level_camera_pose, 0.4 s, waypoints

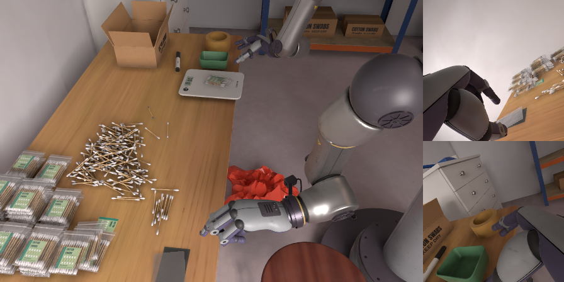R 96 637 1185, -86 50 11, 12 0 99, 106, tips 16 -12 136, 28 115 137, 5 116 138, -11 30 88. L 5 626 381, -66 74 -14, 72 67 15, 19, tips 16 -26 139, 25 -79 141, 6 -43 110, -11 -30 88. Camera 695, -1 68 73, 100 1 0
R524659546414550511512500599106t500500500i500500500m500500500r500500500 L501656345434574486572567515019t500500500i500500500m500500500r500500500

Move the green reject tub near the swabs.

Ri500500501r500500499 L501656345434574486572567515106t501539497i503464497m500432528
